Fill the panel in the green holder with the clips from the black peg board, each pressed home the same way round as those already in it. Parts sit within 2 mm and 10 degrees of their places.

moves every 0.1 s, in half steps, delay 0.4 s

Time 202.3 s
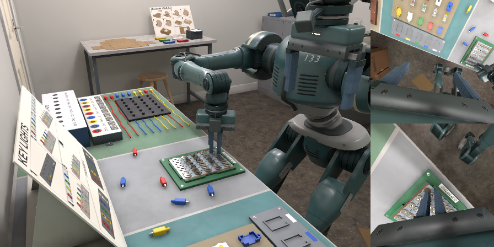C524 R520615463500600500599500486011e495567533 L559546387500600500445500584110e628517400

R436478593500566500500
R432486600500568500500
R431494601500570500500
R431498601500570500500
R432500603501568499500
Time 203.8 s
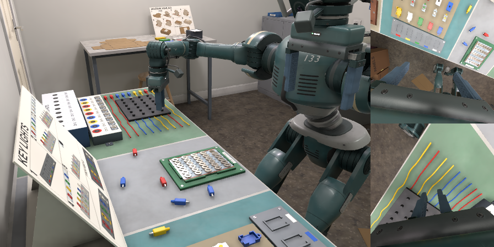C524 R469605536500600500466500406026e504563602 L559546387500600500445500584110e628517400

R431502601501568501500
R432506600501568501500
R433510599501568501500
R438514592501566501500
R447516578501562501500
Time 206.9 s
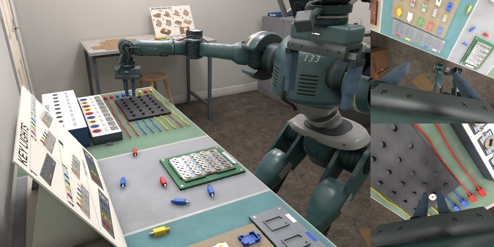C524 R435610586499600500400499504020e507564606 L559546387500600500445500584110e628517400

R575494390500424497500
R575498390499424499500
R575500388499422499500
R574500389499424499500
R573502390500424497500
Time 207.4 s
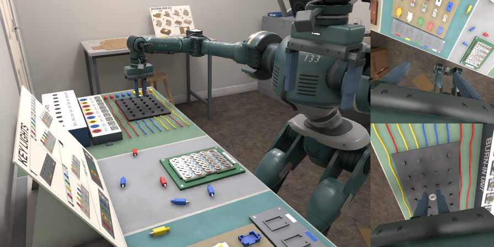C524 R453605560499600501419500441020e509563608 L559546387500600500445500584110e628517400

R574502392500424497500e463496447
R575500390499424499500e462496439
R575500390499424499500e461498427
R574500392500426500500e466498414
R573500390500426500500
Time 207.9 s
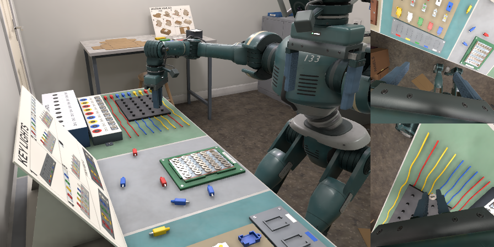C524 R472605532500600500473500404020e503564601 L559546387500600500445500584110e628517400

R574500392499424499500
R572502393499426499500
R574508392500426500500
R574514392500424500500
R568518400499424499500
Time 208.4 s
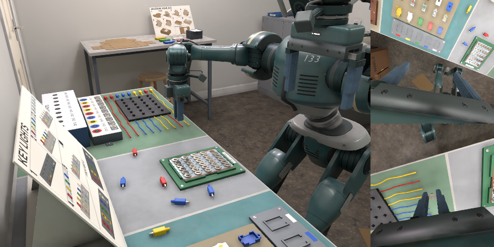C524 R493605502500600501545501410020e493563579 L559546387500600500445500584110e628517400

R559520414499430499500
R541520439500446500500
R524520464500462500500
R510518485497480500500
R503516497
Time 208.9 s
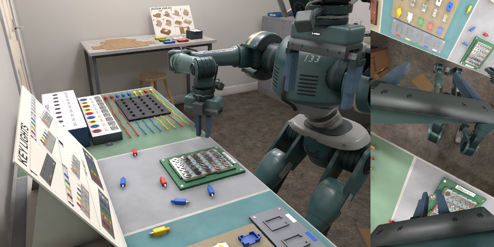C524 R514609472500600500595500468020e492565543 L559546387500600500445500584110e628517400

R499512501500500500500
R499510501
R500506500
hold
hold
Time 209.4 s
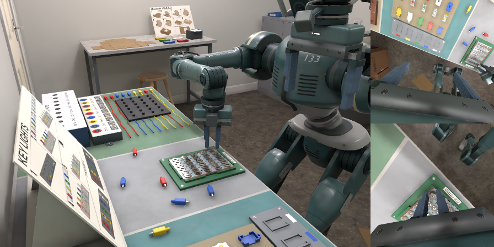C524 R518614467500600500599500486020e494567538 L559546387500600500445500584110e628517400

R500504500
R501506499
R501506499
R500506500
hold
R500502500500500500510
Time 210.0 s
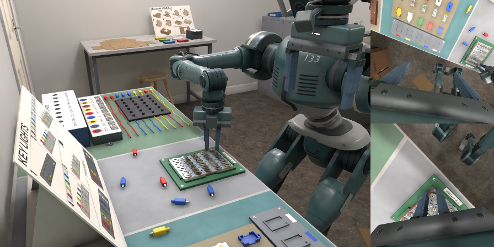C524 R518615467500600500599500486020e494567538 L559546387500600500445500584110e628517400

R500502500500500500504
hold
R500496500
R499490501
R500490500
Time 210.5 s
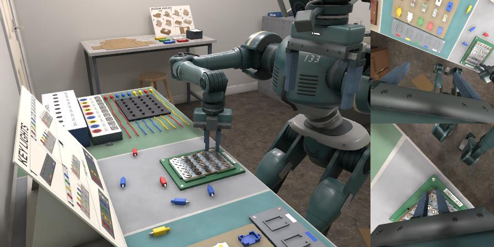C524 R518616467500600500599500486028e494568538 L559546387500600500445500584110e628517400

hold
hold
R500500500500500500487
hold
hold
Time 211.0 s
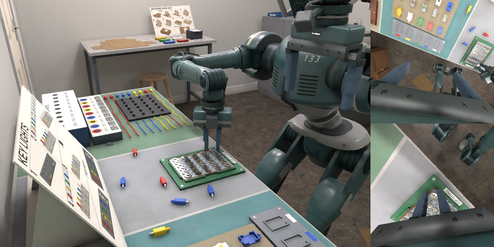C524 R518614467500600500599500486024e494567538 L559546387500600500445500584110e628517400

hold
hold
R500506500
R500514500
R500520500
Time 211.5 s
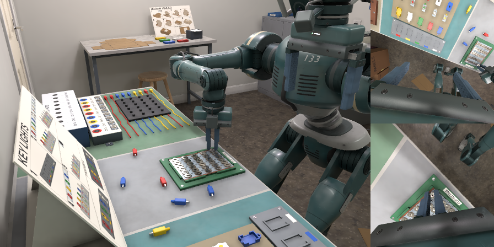C524 R518614467500600500599500486011e494567538 L559546387500600500445500584110e628517400

R500530500
R500532500
hold
hold
hold
R500518500
